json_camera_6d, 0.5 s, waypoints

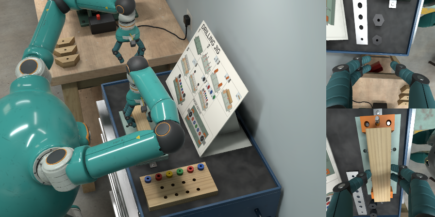R -75 39 1749, 2 72 69, -96 21 -19, 38, tips 0 -28 145, 12 28 146, -12 28 146. L -129 -195 1941, 2 73 69, -96 20 -19, 43, tips 0 31 146, 12 -29 146, -12 -29 146. Base. Camera 1313, -2 -73 -69
{"right": {"position": [-0.075, 0.039, 1.749], "rotation": [0.280, 0.658, -0.699, -0.960, 0.208, -0.189], "gripper": 0.038, "thumb": [0.000, -0.028, 0.145], "index": [0.012, 0.028, 0.146], "middle": [-0.012, 0.028, 0.146]}, "left": {"position": [-0.129, -0.195, 1.941], "rotation": [0.279, 0.658, -0.700, -0.960, 0.203, -0.192], "gripper": 0.043, "thumb": [0.000, 0.031, 0.146], "index": [0.012, -0.029, 0.146], "middle": [-0.012, -0.029, 0.146]}, "base": [0.000, 0.000, 0.000]}

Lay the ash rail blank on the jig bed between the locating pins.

{"right": {"position": [-0.075, 0.042, 1.753], "rotation": [0.281, 0.652, -0.705, -0.960, 0.207, -0.191], "gripper": 0.024, "thumb": [0.000, -0.008, 0.139], "index": [0.012, 0.013, 0.142], "middle": [-0.012, 0.012, 0.143]}, "left": {"position": [-0.129, -0.195, 1.941], "rotation": [0.279, 0.658, -0.700, -0.960, 0.203, -0.192], "gripper": 0.043, "thumb": [0.000, 0.030, 0.146], "index": [0.012, -0.030, 0.146], "middle": [-0.012, -0.030, 0.146]}, "base": [0.000, 0.000, 0.000]}
